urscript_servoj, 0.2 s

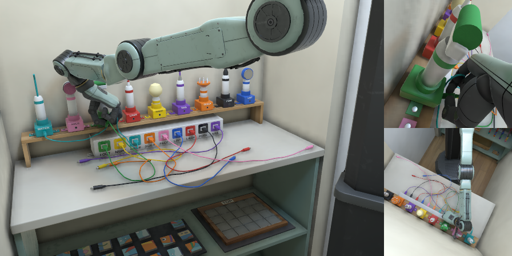R joints 5 70 19 -28 -104 125, 774 -164 117, 13 2 -99, -66 -74 -11, 0, tips 19 47 129, 24 70 133, 8 54 75, -14 52 67. Torso joints 664. Base. Camera -130 632 533, 52 -78 -35, -84 -55 -2
servoj([0.0895, 1.2217, 0.3361, -0.4857, -1.8165, 2.1854])
rq_move(255)
set_thumb([0.019, 0.047, 0.129])
set_index([0.024, 0.070, 0.133])
set_middle([0.008, 0.054, 0.075])
set_ring([-0.014, 0.052, 0.067])
set_torso([0.664])
set_base([0.000, 0.000, 0.0000])

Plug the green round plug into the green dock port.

servoj([0.0881, 1.1787, 0.4260, -0.4920, -1.8552, 2.1631])
set_thumb([0.024, 0.057, 0.123])
set_index([0.027, 0.057, 0.124])
set_middle([0.008, 0.053, 0.082])
set_ring([-0.014, 0.050, 0.073])
